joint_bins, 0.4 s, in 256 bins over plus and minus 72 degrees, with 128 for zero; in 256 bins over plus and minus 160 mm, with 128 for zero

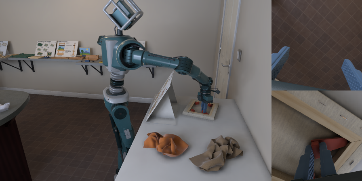R joints 81 39 -115 70 -86 60 31, 531 -295 24, 0 -1 -100, 1 -100 1, 12. L joints 80 110 -106 79 -82 67 -33, 180 694 112, -1 0 -100, 0 100 0, 94. Torso joints 504. Base. Camera -227 -1376 649, 23 91 -35, 97 -26 -3

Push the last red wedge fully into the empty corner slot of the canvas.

128 126 128 129 127 128 131 25 128 128 128 128 128 128 128 218 128 128 128 128
